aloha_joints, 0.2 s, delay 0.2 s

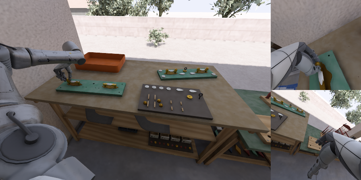R joints 15 137 -14 127 110 -36 35, 501 -450 255, 0 0 -100, 100 0 0, 104, tips 9 -10 133, 25 112 135, 7 113 135, -11 113 131. L joints 61 98 -79 87 75 -94 130, 453 783 67, 0 0 -100, 58 -82 0, 13, tips 16 -35 134, 25 -63 135, 7 -65 135, -11 -44 68. Torso joints 573. Base. Head 29 39. Camera 128 43 484, 68 38 -63, 49 -87 0
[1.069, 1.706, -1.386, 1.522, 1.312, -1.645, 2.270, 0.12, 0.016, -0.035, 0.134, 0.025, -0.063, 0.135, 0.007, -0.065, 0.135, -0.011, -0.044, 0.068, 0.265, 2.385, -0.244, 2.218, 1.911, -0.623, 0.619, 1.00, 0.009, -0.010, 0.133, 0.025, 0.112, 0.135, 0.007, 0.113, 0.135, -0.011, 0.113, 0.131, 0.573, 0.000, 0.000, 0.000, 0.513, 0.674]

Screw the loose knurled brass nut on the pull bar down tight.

[1.025, 1.790, -1.387, 1.646, 1.222, -1.475, 2.098, 0.00, 0.016, -0.046, 0.131, 0.024, -0.059, 0.134, 0.006, -0.060, 0.134, -0.011, -0.045, 0.062, 0.267, 2.386, -0.246, 2.219, 1.912, -0.622, 0.619, 1.00, 0.009, -0.010, 0.133, 0.025, 0.112, 0.135, 0.007, 0.113, 0.135, -0.011, 0.113, 0.131, 0.573, 0.000, 0.000, 0.000, 0.511, 0.675]
